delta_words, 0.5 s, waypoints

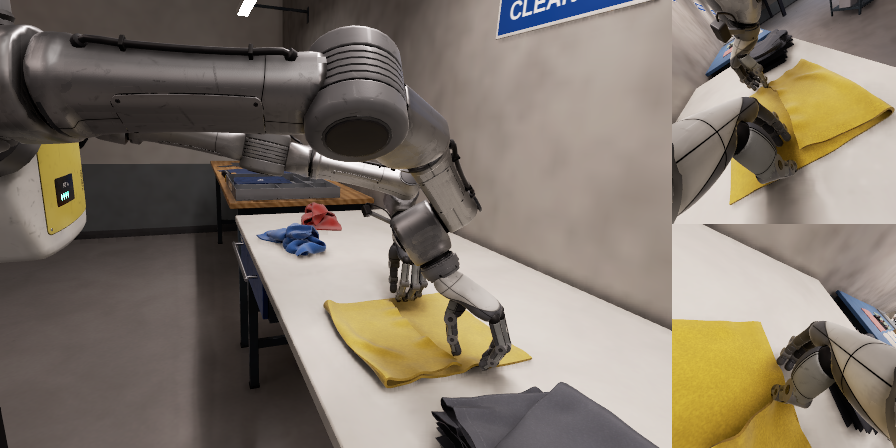R 246 377 625, -1 100 0, 88 0 -48, 32, tips 15 26 134, 25 75 136, 7 74 136, -11 75 131. L 154 374 869, -13 99 -5, -30 1 95, 31, tips 15 -27 134, 24 -75 135, 7 -74 135, -11 -75 131. Base. Camera 1227, 1 24 97, 100 -3 0

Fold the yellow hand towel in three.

R right 31 up 51 away 17 ccw 19 tipright 1 close 1t500500500i500500500m500500500r500500500 L right 28 up 48 away 11 tipaway 4 ccw 31 tipright 3 open 1t500500500i500501500r500500500 B500500500
